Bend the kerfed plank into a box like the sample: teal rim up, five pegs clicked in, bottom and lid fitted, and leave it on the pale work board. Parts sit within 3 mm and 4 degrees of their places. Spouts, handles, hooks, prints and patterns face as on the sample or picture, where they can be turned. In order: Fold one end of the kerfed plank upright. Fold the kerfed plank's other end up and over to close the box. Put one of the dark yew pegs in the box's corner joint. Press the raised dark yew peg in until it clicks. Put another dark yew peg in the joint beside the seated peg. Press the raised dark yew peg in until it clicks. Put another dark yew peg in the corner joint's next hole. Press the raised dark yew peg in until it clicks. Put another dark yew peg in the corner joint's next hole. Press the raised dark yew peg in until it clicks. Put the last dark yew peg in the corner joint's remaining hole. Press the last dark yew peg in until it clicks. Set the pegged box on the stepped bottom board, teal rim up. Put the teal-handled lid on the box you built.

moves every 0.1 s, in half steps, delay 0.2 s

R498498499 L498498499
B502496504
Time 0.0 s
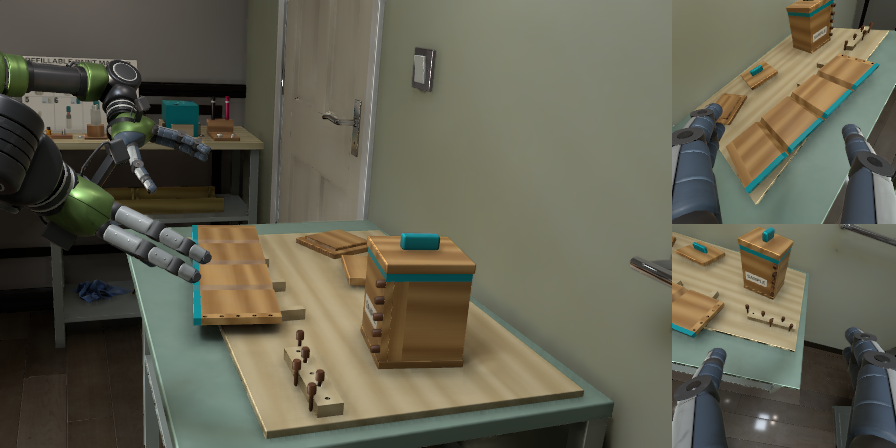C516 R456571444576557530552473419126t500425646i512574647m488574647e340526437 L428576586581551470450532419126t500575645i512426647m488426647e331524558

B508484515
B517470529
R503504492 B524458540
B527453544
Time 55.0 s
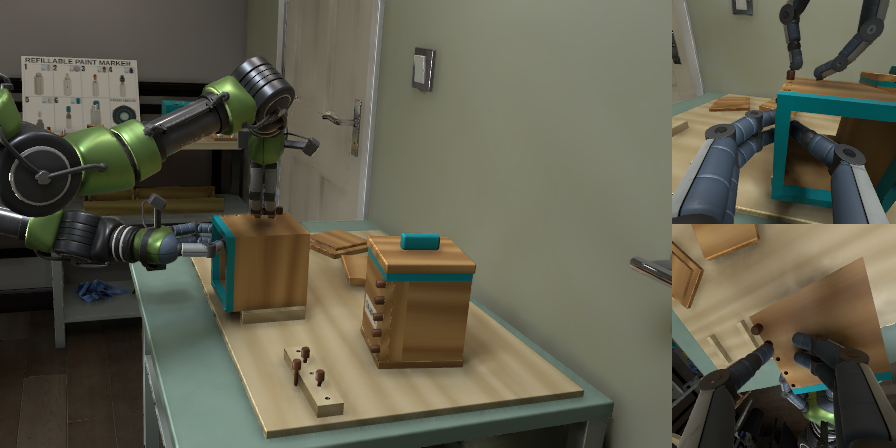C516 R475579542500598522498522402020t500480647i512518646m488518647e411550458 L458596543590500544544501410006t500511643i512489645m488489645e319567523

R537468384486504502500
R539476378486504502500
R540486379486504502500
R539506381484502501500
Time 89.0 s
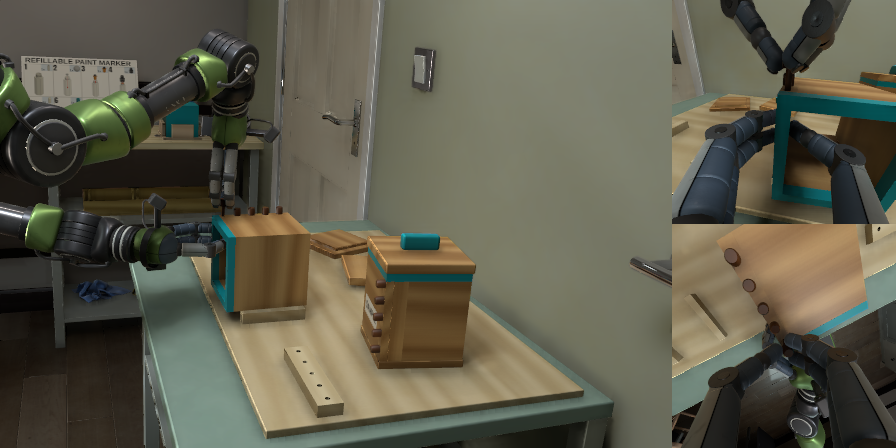C516 R457578544497598483499483401003t500490645i512509647m488512647e407544470 L458596543590500544544501410006t500511643i512489645m488489645e319567523

R499500492t500497500i500503500m500503500
R499496489t500496500i500504500m500504500
R499486489t500495500i500505500m500505500
R499476492t500492500i500507500m500505500
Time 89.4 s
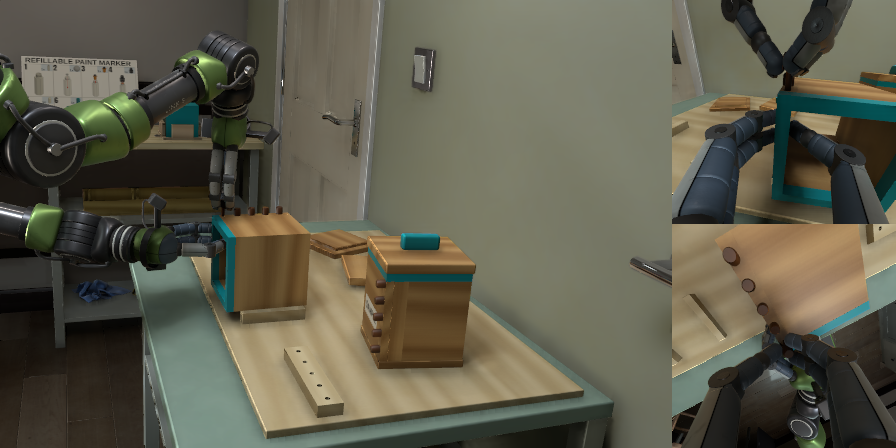C516 R457579544497598483499483401003t500490646i512509647m488512647e407545470 L458596543590500544544501410006t500511643i512489645m488489645e319567523

R498466493t500493500
R498462496t500496500
R498470496t500499500
hold
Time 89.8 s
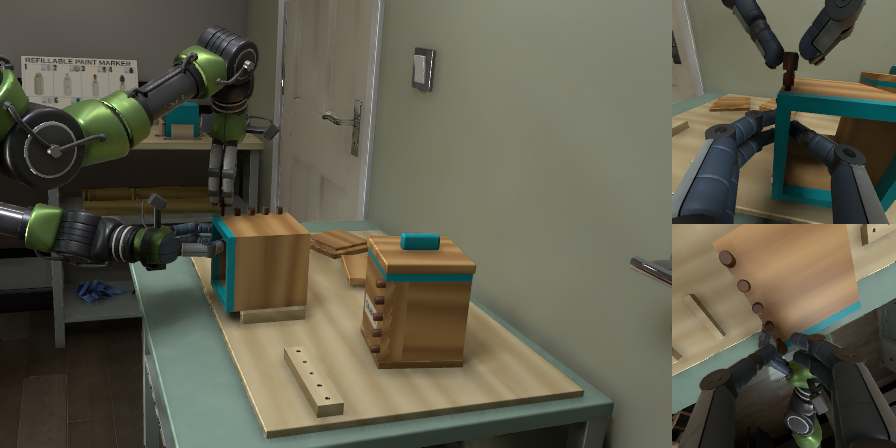C516 R457576542497599483499483401018t500482645i512516647m488517647e407545470 L458596543590500544544501410006t500511643i512489645m488489645e319567523

hold
hold
hold
R499502489514500498500
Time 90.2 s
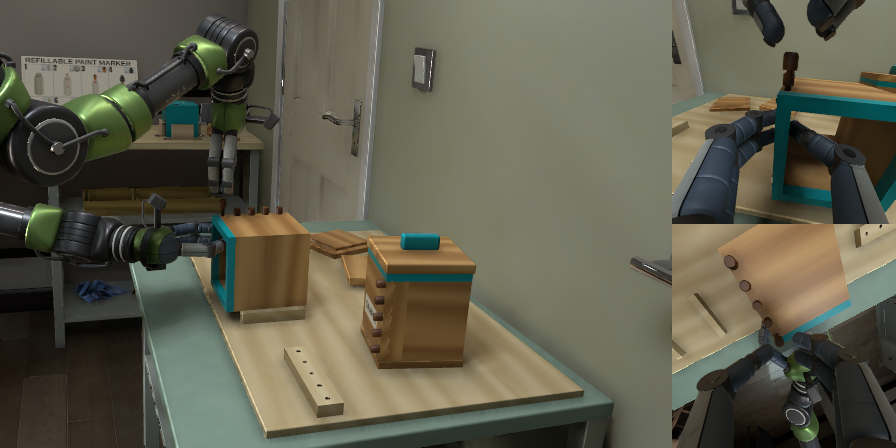C516 R457572542497599483499483401021t500480646i512518647m488518647e407544470 L458596543590500544544501410006t500511643i512489645m488489645e319567523

R499504482530500498500
R499506472541500496500
R498506470542500497500
R498508470542500497500
R498510473542500497500
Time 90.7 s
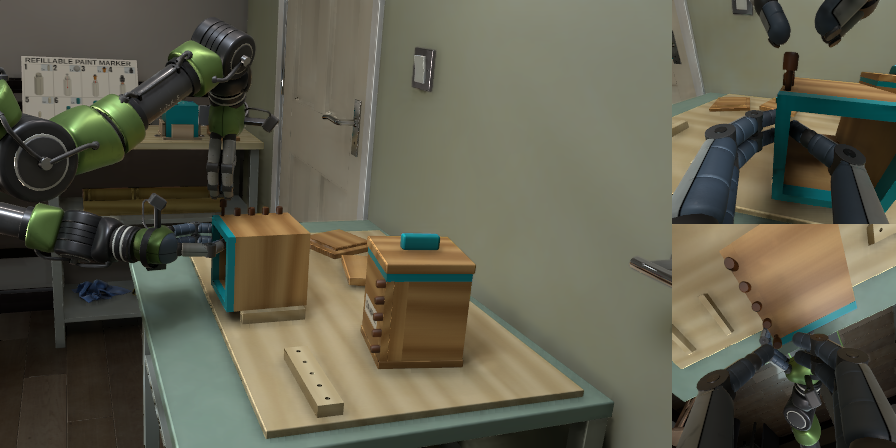C516 R457573540499600496498496400021t500480646i512518647m488518647e405549464 L458596543590500544544501410006t500511643i512489645m488489645e319567523

R499510482530502498500
R500510490
R498512499506500499500
R497518500
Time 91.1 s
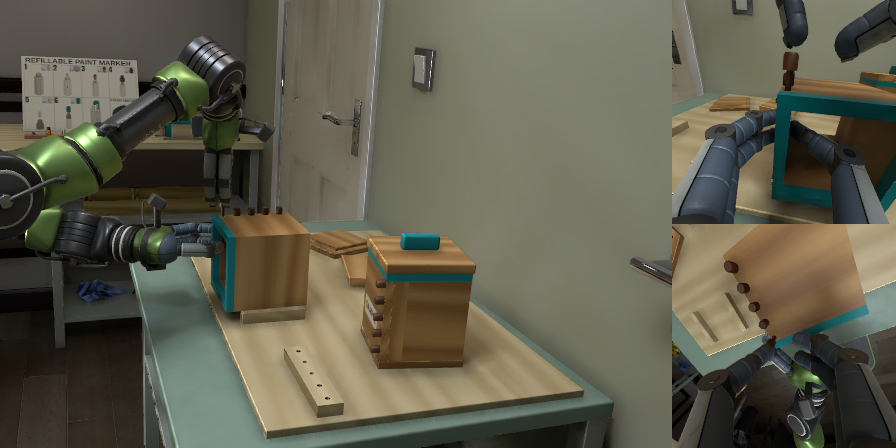C516 R457575536500598519498519402021t500480646i512518647m488518647e400557452 L457596543590500544544501410006t500511643i512489645m488489645e319567523

R497520500
R497522500
R498522499
R497524498t500501500
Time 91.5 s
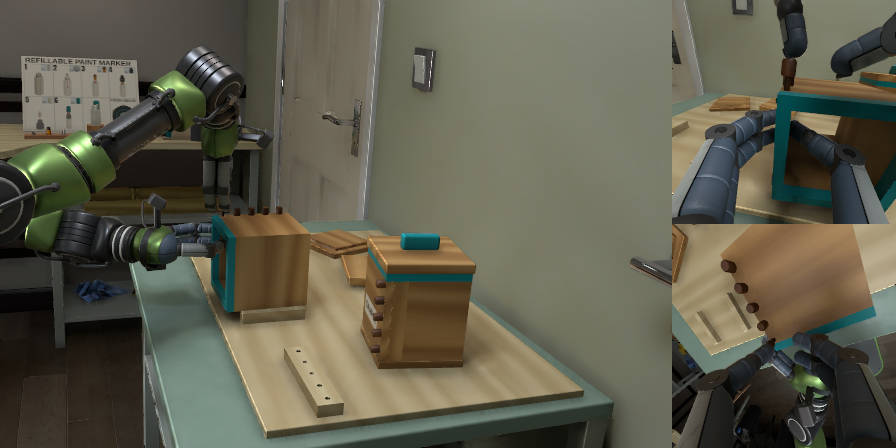C516 R457577537501598522498522402020t500480645i512518647m488518647e399558451 L457596543590500544544501410006t500511643i512489645m488489645e319567523

R498528496
R497526498
hold
hold
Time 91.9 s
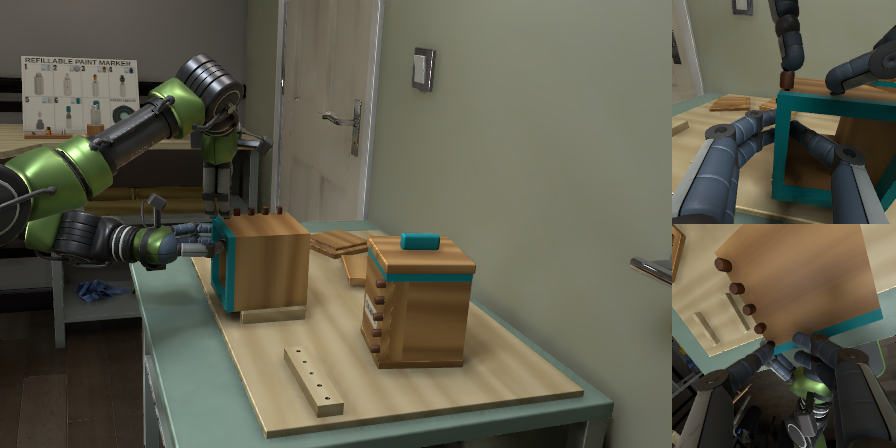C516 R457579537501597523498523403020t500481645i512518647m488518647e398558450 L457596543590500544544501410006t500511643i512489645m488489645e319567523

Rt500500501
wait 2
R498512496t500500502 Lt500490496i500509496m500508497
R498504496 Lt500501500i500501500m500501500
R503490487494498498500 Lt500502500i500499500m500499500
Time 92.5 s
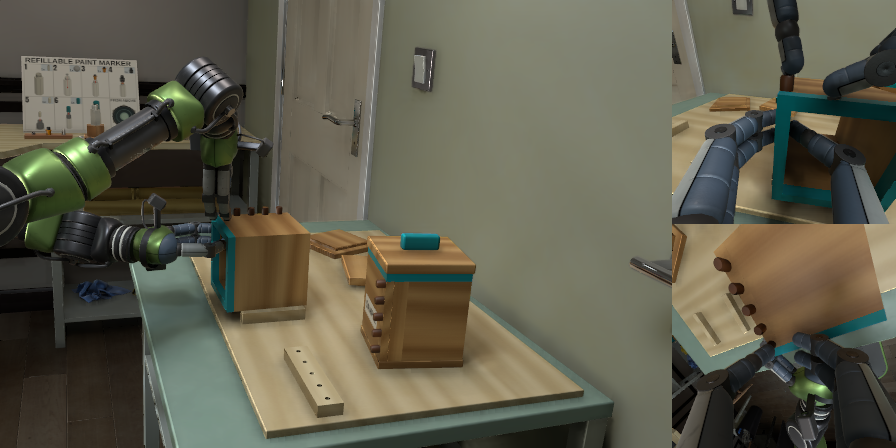C516 R457580537501597524498524403020t500481645i512518647m488518647e398559450 L457596542590500544544501410006t500511643i512489645m488489645e319567523

R507478475495498494500t500500501 Lt500503500i500498500m500498500
R519466449498494483500 Lt500503500i500497500m500496500
R530460422500490474500t500500499 L497498498t500509501i500491500m500490500
R540462397499486466500 L489498494501502498500t500514502i500487501m500487501
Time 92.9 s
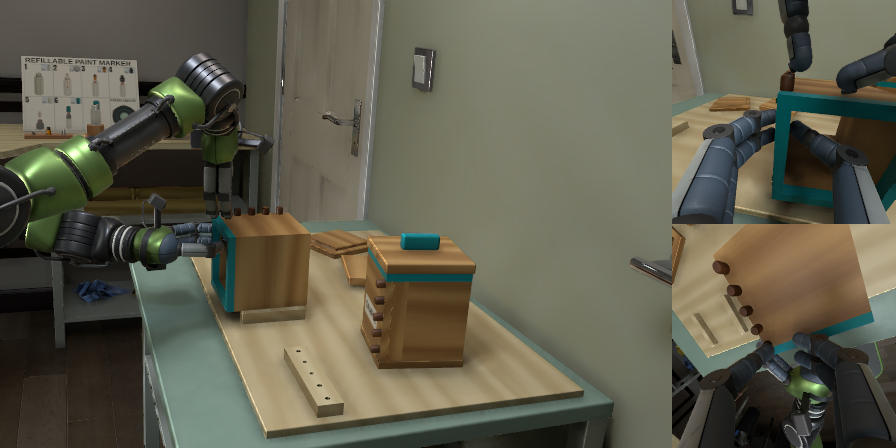C516 R458578535503598522500522402020t500481647i512518647m488518647e398559450 L458596543590500544544501410011t500514643i512486645m488487645e319567523

R546468381499484462500t500498499i500503500m500502500 L479498491502502497500m500489501
R545476376499484459500t500492500i500508500m500508500 L465500486502502494500i500492501m500493501
R541484372499484459500t500492500 L453500482503502490500t500504501m500495501
R532498370499484459500 L450502474504504488500t500511500i500489500m500489500
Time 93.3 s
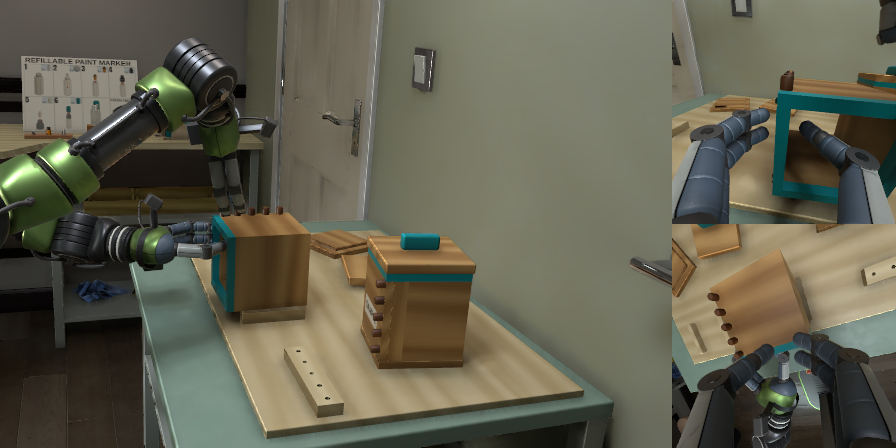C516 R465572518520595523512521403022t500480646i512519647m488519647e395561443 L456596542590499544544502410035t500527645i512475646m488475646e318567523

R520510369499484459500 L454500467507506485500t500518500i500481500m500481500
R512522367499484459500 L472500458507506481500t500519500i500481500m500481500
R506528365499484459500 L491498450508508476500
R504532364499484459500 L506496446510508475500t500506500
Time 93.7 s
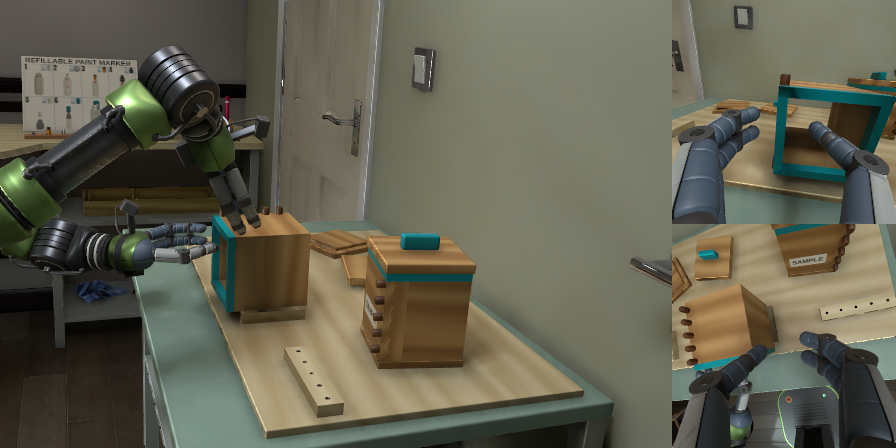C516 R471572496540588526526516405036t500473646i512526647m488526647e387565431 L448596537591492541541501409061t500540645i512462647m488462647e312566522

R504534364497484458500 L514496445510508475500
R505532370499484459500 L515496454509506479500
R503530378499486462500 L511496466507504485500
R502524403499488469500
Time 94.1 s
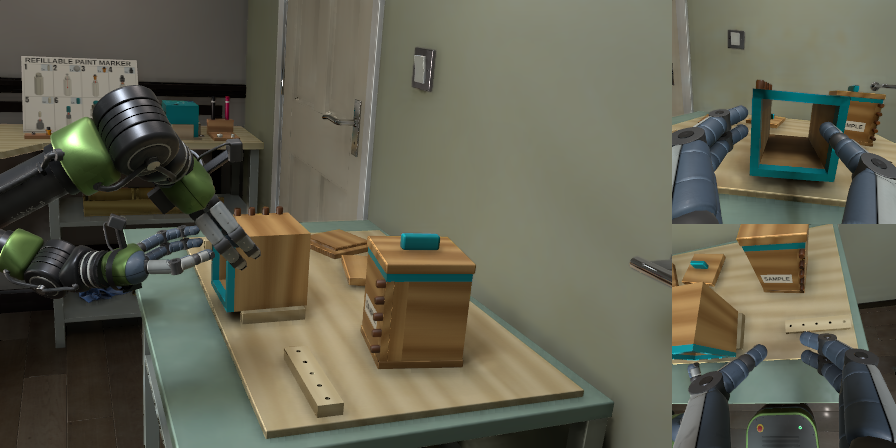C516 R472577473557576530538508408036t500473646i512526647m488526647e371568422 L449595528590476536537500407079t500549646i512453647m488452647e315567524

R501516430498492476500 L502498491501502496500
R499508462
R499504482
hold
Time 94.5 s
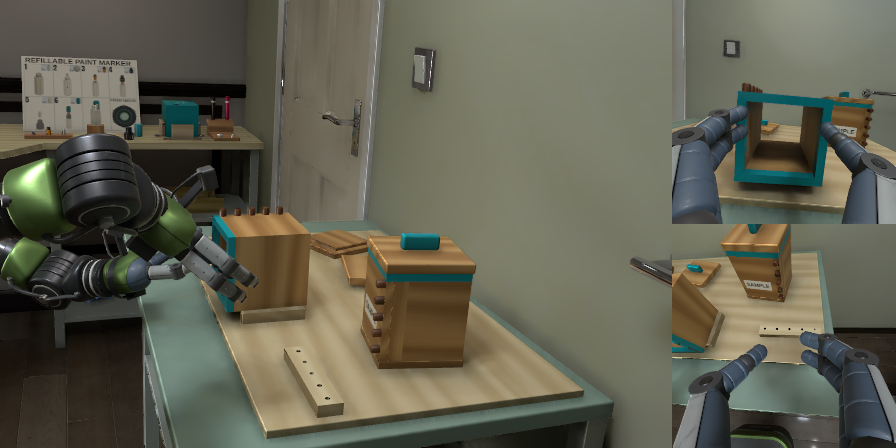C516 R473580458567566535545502411036t500473646i512526647m488526647e361567422 L450595525589471535536500407079t500549646i512453647m488452647e319567524

L497498500
hold
L497498500
hold
R499498502
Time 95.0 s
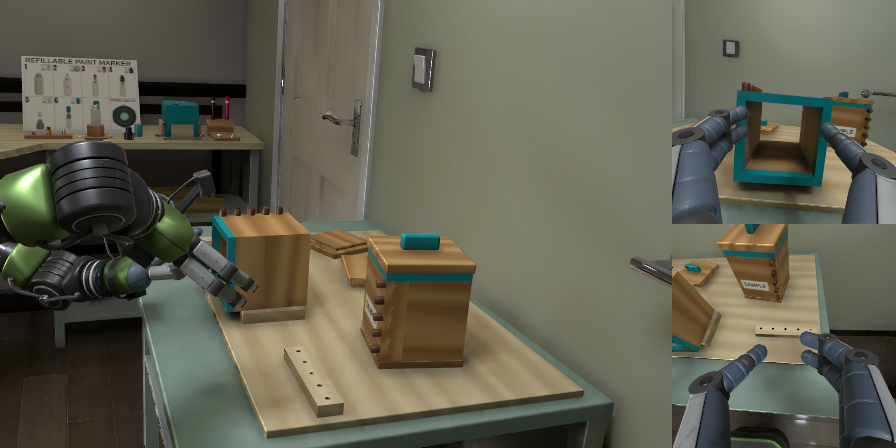C516 R473581455568564535545500411036t500473646i512526647m488526647e360567422 L450595525589471534536500407079t500549646i512453647m488452647e320567524

hold
L497500500
R497498500
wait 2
R497500500
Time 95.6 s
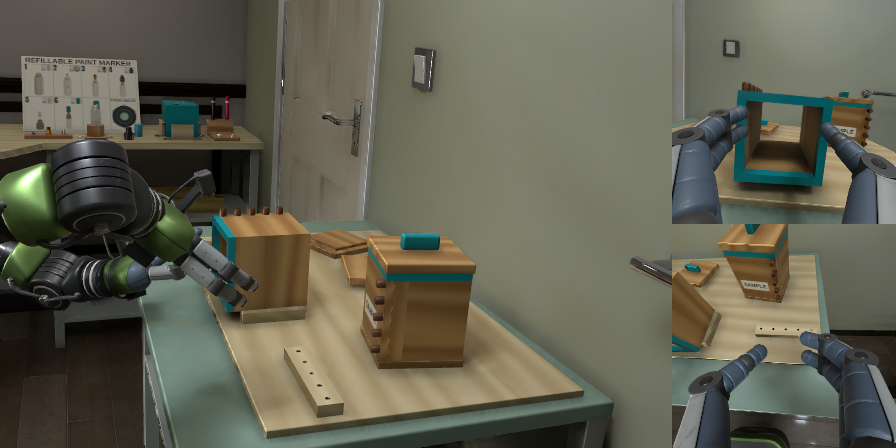C516 R473581456568564535545500411036t500473646i512526647m488526647e360567422 L450595525589471534536500407079t500549646i512453647m488452647e320567524

Lt500503500i500496500m500497500
Lt500517499i500482499m500483499
Lt500536493i500466494m500468494
Lt500545485i500453484m500454485
Lt500538482m500460483
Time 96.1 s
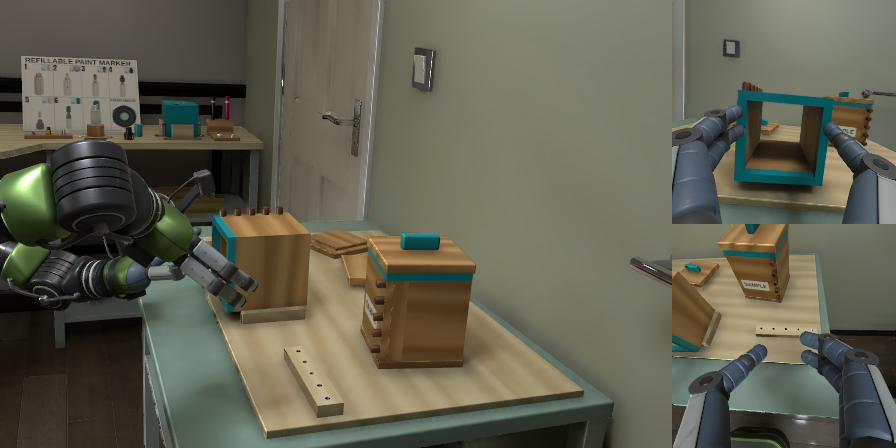C516 R473581456568564535545500411036t500473646i512526647m488526647e360567422 L450595525589471534536500407097t500558646i512443647m488444647e320567524

Lt500523486i500476487m500474486
Li500489492
Li500495496
hold
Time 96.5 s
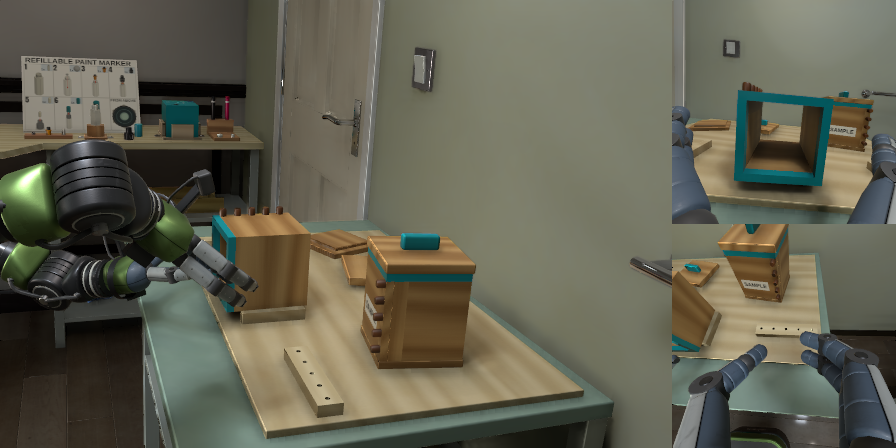C516 R473581456568564535545500411036t500473646i512526647m488526647e360567422 L450595525589471534536500407126t500601628i512400631m488399630e320567524

L500498500t500491506i500509505m500509505
L506498502t500487509i500513508m500513508
L512498504i500513508
L521498509t500489507i500512508m500510506
L527498511t500494504i500507505m500508505
